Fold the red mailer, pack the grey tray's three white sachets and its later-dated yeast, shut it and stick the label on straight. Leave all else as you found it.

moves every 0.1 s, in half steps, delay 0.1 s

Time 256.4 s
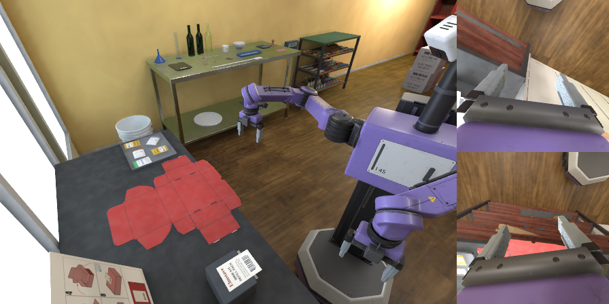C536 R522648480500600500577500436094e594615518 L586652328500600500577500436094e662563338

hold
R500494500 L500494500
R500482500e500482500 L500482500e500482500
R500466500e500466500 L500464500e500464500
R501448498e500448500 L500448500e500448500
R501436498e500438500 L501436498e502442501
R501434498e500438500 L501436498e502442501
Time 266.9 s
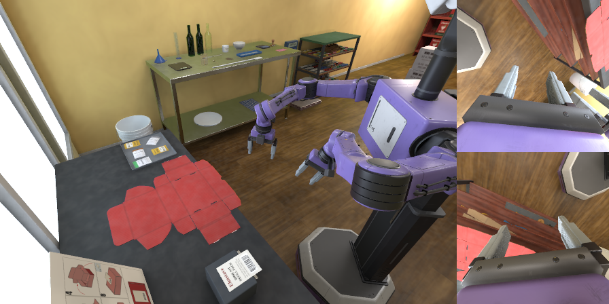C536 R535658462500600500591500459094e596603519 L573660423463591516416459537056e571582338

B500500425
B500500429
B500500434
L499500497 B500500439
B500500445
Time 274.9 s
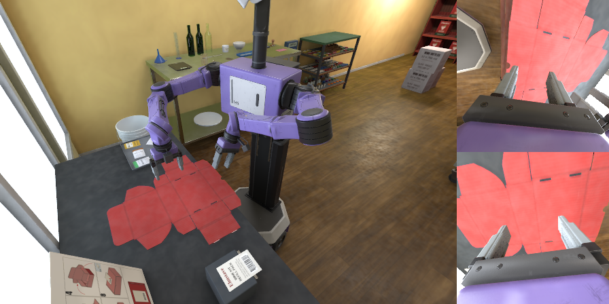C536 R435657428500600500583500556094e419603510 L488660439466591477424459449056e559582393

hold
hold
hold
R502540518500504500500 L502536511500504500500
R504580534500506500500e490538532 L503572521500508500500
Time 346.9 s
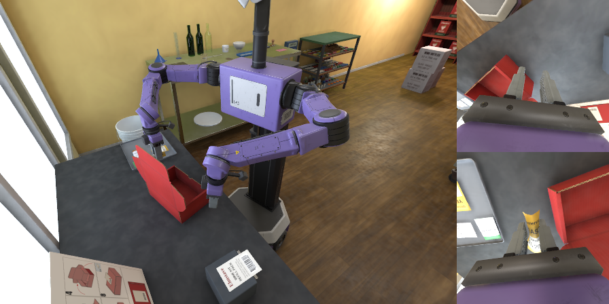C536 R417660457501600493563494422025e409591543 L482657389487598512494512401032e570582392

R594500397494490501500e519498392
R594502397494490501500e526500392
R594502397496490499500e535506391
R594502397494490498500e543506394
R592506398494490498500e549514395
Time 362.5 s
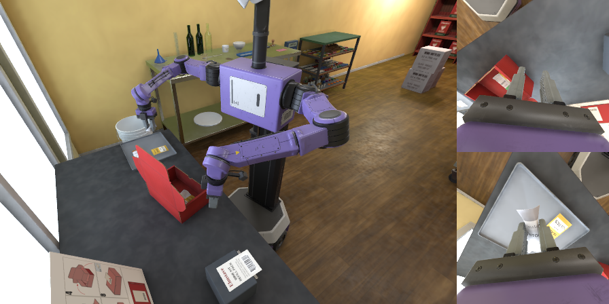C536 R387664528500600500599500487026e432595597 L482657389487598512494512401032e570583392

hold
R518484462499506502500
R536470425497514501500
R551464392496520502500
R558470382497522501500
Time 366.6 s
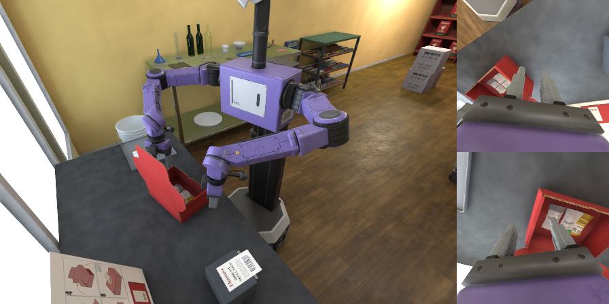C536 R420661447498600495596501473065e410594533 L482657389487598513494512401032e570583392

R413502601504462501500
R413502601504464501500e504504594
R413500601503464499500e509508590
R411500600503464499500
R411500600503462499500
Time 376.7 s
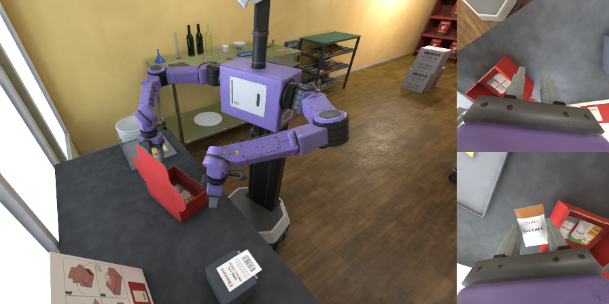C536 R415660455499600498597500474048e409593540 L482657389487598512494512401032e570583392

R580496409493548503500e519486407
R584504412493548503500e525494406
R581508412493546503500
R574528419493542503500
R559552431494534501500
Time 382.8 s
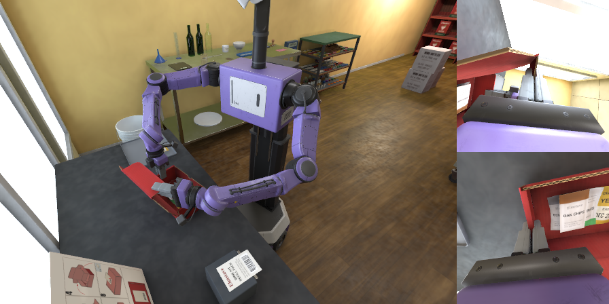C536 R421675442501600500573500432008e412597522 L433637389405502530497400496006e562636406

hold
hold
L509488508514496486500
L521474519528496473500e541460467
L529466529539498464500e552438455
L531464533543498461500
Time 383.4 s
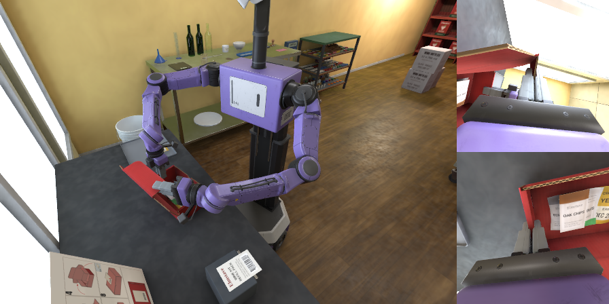C536 R421675442501600500573500432008e412597522 L434636390405506530490401490006e565633404

L531468533544498460500
R499498502499500502536 L529472532542498463534
L522482522528498473500
L511490512514500486500
R500500500
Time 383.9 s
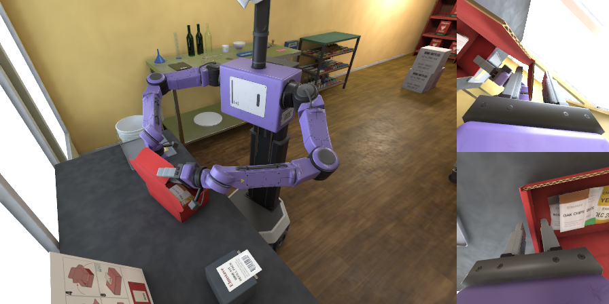C536 R421675442500600499573499432045e412597523 L441629396408522533466414462040e573618395

R502496501497498501500 L507498497501500498504
R505466513477490499500 L538488487504500498500
R508428527453478498500e475490623 L571478473507500493500
R498400535447460496500e478494647 L586472466511498481500
R485392533456444497500 L577474465513494466500e553440490
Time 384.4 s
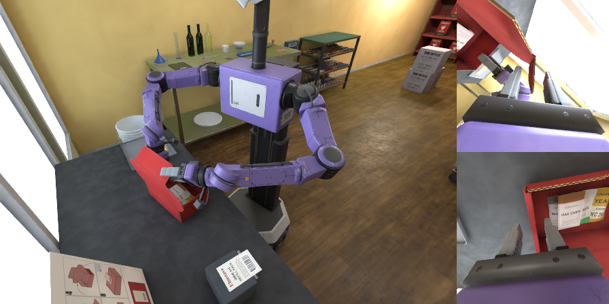C536 R421670444501599489577492436044e410595531 L446628394409524534462417458044e578616395

R464398524469430499500 L557482461516490448500e523426487
R453406516480422501500 L539494456518486437500e496422485
R443408513484418502500 L528498454520484431500
R443408513486418500500 L522502457519482429500
R443414503486418500500 L515508464519482429500
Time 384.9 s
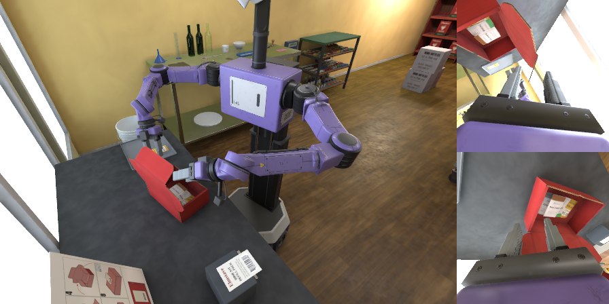C536 R415649449513594469597481483044e409594550 L458624386420551532441440446044e583601392

R442426485484418502500 L504516469517482427500
R441450455486418503500 L490526472519482429500
R439470430486418503500 L479534474519484429500
R439484415486420503500e519506356 L474538478518484430500
R442488415486424503500 L475538480516484433500
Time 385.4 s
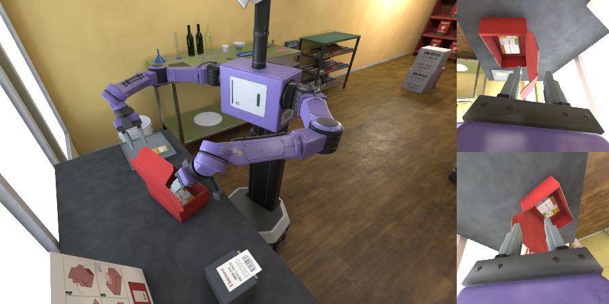C536 R402634445531591472589483543044e409591540 L458628379451581533428484432044e563588392

R459492439489444502500 L483526489511488452500
L491512496
R495500489498490503500
hold
hold
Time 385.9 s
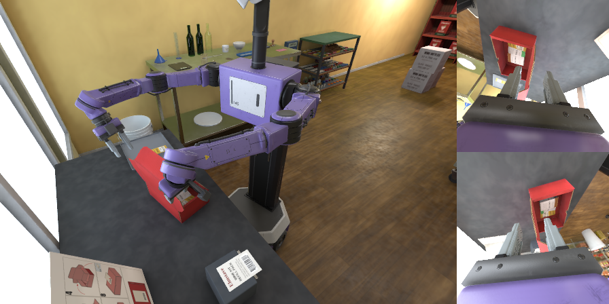C536 R394633433540590480567487573044e414592517 L455633377476590537433512427044e540586400

hold
hold
hold
L500500500
hold
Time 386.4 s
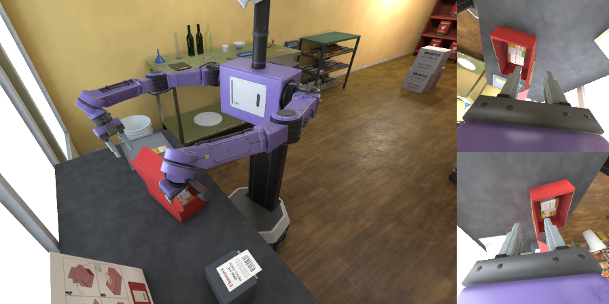C536 R394633433539590479567488573044e414592517 L455633377476590537433512427044e540586400

hold
hold
R509510501495500504500 L501510506496500502500
R521522502493500507500 L503520514491500506500
R529544496493500507500 L499542523e535516480
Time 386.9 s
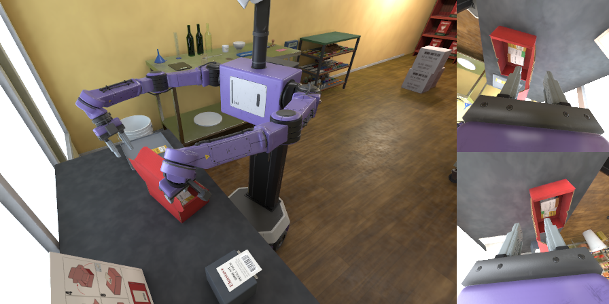C536 R394633433538590479568488573044e414592518 L455633377476590536433511427044e540586400

R531558490 L489556527e518526491
R522550488 L488550521
R511532491500500500460 L492532509500500500460
R502510497500500500460 L496510502500500500460
R502500501500500500461 L502500501500500500470
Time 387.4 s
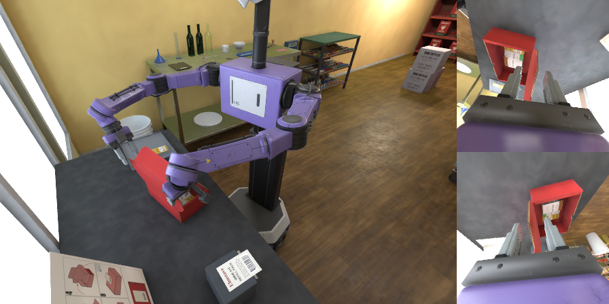C536 R399642431535590476568493573039e412596522 L453642381474591533433507426029e544589398

L502498501
R502498501500504500500 L502498501499498502500
R507500507499522502500e490506537 L506500506497480501500
R515500513497542505500e483506565 L512498515494458501500
R523498520496558507500 L518498524493442503500
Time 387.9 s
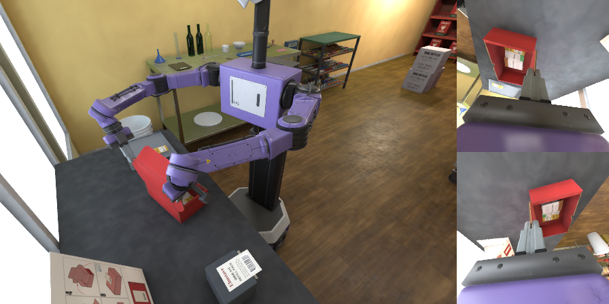C536 R399642431534591475570493571002e412596523 L453643381473591532435507425002e546589397

R527498521496564507500 L519498529492436504500
R527498518497566505500 L516500530495434504500e564466487
R527500513497566505500 L512500529495434504500e549464495
R528502512495566504500 L510502528495434504500e536462500
R529500510495566504500 L507500529497434505500
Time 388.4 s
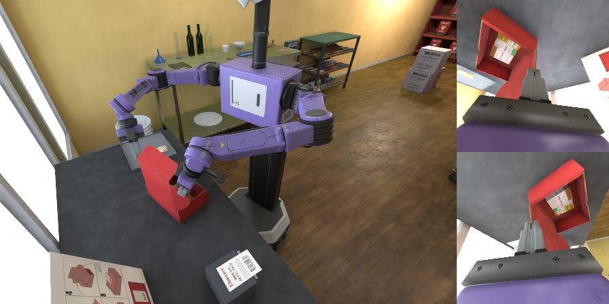C536 R405642435515591461594499533002e409595540 L457643387460591512474501403002e561582393

R530502508495564504500 L506502531497434505500
R530502506493564503500 L503502531497434505500
R530506506491564503500e500492507 L502506533494436508500e487452515
R533506505487564505500e500498500 L502506533492438512500e481454518
R533510505484562506500e500502493 L502508533492438516500e472460520
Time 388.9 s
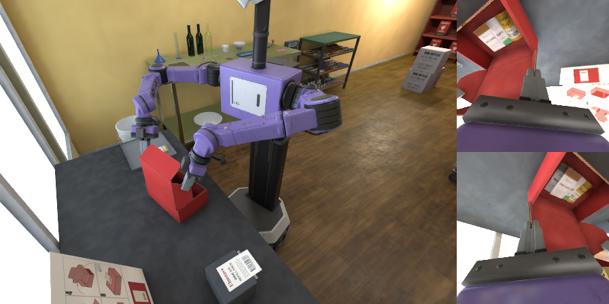C536 R411643437491589455599503485002e409592545 L458643393456589487523497403002e563572395

R534510503481562507500e500500483 L501510534491438518500e460462524
R533512501479562505500e500500471 L499512533492438519500e449468526
R532512500479560505500e501504462 L498512532493440522500e443476527
R531516504474552509500 L502516530488448525500e446484524
R529522510468538515500 L507522529483460529500
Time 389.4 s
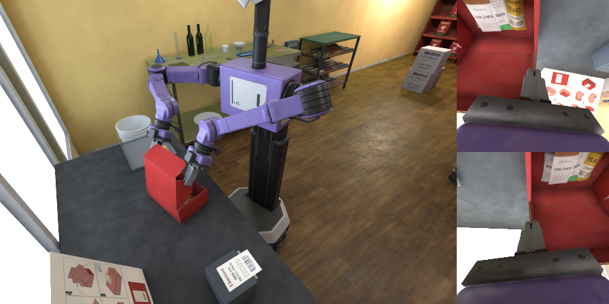C536 R418645438464581454581502442002e409592541 L458645400457581461564497423002e555564400

R530532520462520525500 L517532528469478535500
R527538528462506532500 L524538528464494536500
R520532523471500526500 L520532523471502526500
L510518514486502514500
hold
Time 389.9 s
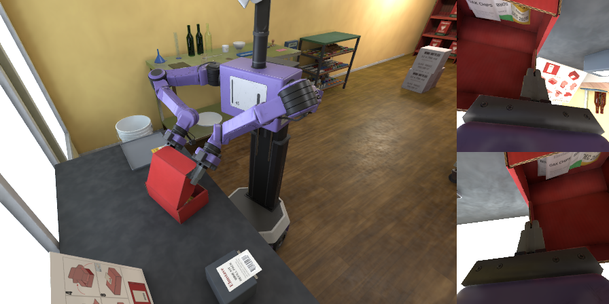C536 R424650441444559442571498430002e409598541 L462651406446559440575501434002e545565403

R500502500500500500500 L500502500
hold
hold
hold
R501502498501500498518
hold
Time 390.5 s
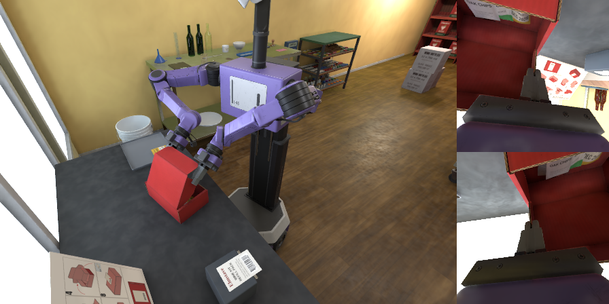C536 R424651442443557441571498430002e409599541 L462651407445557439575502434002e545566403

hold
hold
R508492510502498501500
R523480530502494504500
R511476551
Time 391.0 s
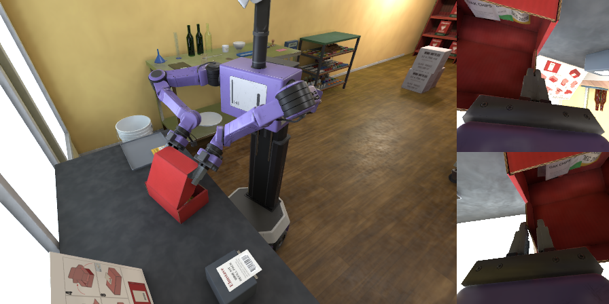C536 R425651442444558441572499430020e409599541 L462651407445557439575502434002e545566403

R475482570502496501500
R433492554510498492500 L503508502492500504500
R411494510527500477500e503470553 L510522507481500514500
R418492457542500463500e497464476 L514534512471502522500e470566492
R439486415550500454500e493460411 L515542513467504528500e477604480
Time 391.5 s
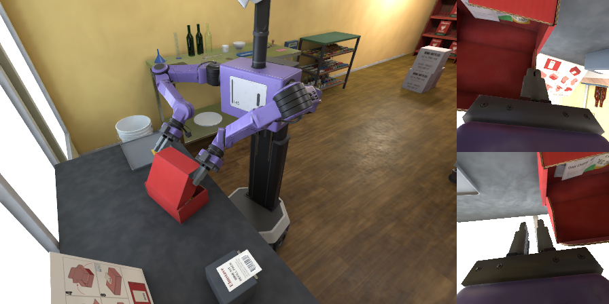C536 R416648452448566445573501432020e410595556 L463653408443551436575501434002e543567403

R469488395552500451500 L512536511472506524500e491606477
R497492390553500449500 L510524507
R525508394553500449540
R550524401555500448540e551496320 L502504501499500502500
R565540418548500453530e562516337
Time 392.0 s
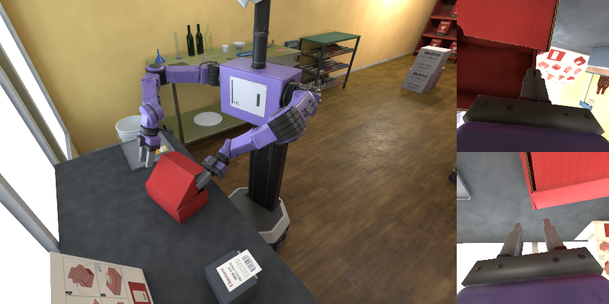C536 R412648430478595478574501432056e410587529 L465658409436532431573500432002e540584400

R569548440538500461500e560528372 L500502500
R560548468524502475500e543526418
R543542493513502487500e522518464
R527530506e504516493
R514516507e499506502
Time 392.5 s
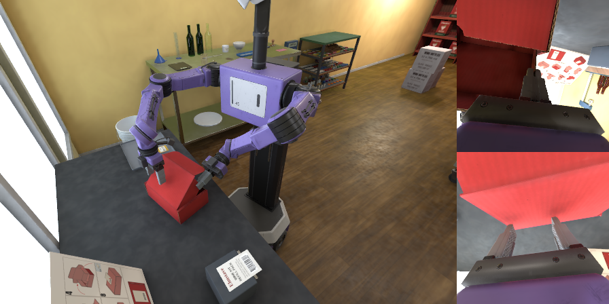C536 R424657421500600501573500432071e421591504 L465658409436532430573500432002e540584400

hold
hold
hold
hold
L498500499501500498518
hold
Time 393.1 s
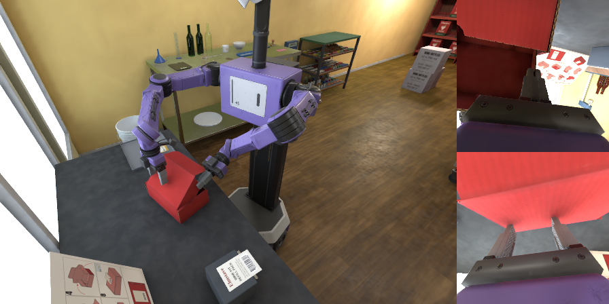C536 R425657421500600501573501432070e421592504 L465658409436532430573500432002e540584400

R500506500
hold
L515502517508500491500e519506489
L543508548523500480500e537506481
L563512571539500464500e549488477
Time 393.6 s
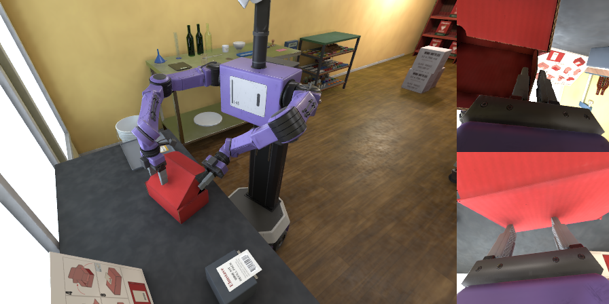C536 R425657421500600501573500432070e421592504 L466658411437536431573500432020e541584400

L570510578550500454500e546466485
L558504575557500447500e546454490
L541500571561500445500e531444501
L520494567561500445540e518450505
R501508503 L499486559561500445500e502464508
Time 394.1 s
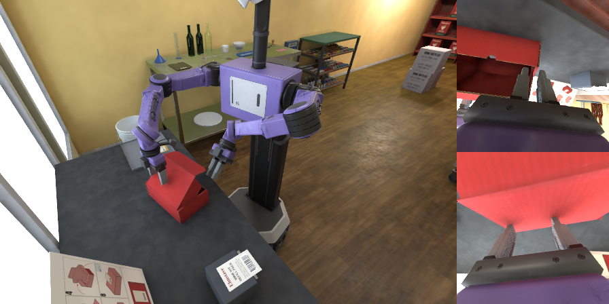C536 R425658421500600501573500432070e421592504 L478660426457577452573499432020e550578397

R502510504 L473478554561500445500e479484513
R504512505 L450472553564500444500e454502518
L447474546555500455500e449512519
L463482530535500473500
L484492513
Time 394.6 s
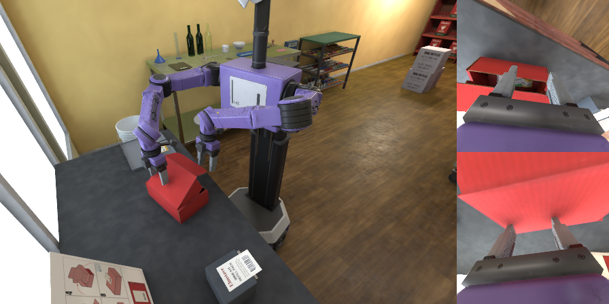C536 R426658422500600501573500432070e420592505 L472656437492599490573499432060e545575400

hold
R500506500
hold
L498502499
R498508499 L491514489
R497508498 L482526481
